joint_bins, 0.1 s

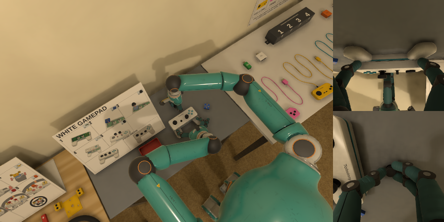R joints 110 43 -64 73 84 -96 62, 613 -90 24, 1 1 -100, 99 -15 0, 9, tips 0 -12 145, 12 14 146, -12 14 146. L joints 130 33 -97 121 -132 84 -159, 483 -62 26, 68 -12 -73, 24 97 6, 126, tips 0 62 145, 12 -104 128, -12 -58 146. Torso joints 330. Base. Camera 269 168 995, 34 -19 -92, -66 -74 -9

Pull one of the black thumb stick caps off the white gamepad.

127 128 128 128 128 128 128 0 128 128 128 128 128 128 128 128 128 128 128 128 128 128 128 128 252 128 128 128 128 128 128 128 128 128 128 128 128 128
